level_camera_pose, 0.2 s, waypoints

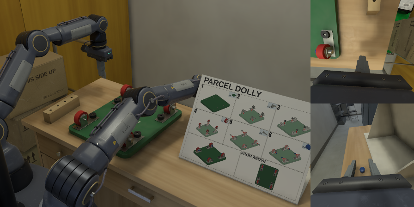R 301 752 1128, 68 46 -57, -64 0 -77, 38. L -247 694 1482, 0 100 0, -80 0 60, 0. Base. Camera 1550, -1 50 87, 100 2 0
R575688532568546443436500423038 L438673621500600500420500560000 B500500500

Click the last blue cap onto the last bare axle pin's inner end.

R575688533568546443436500423038 L438674621500600500420500560000 B500501500
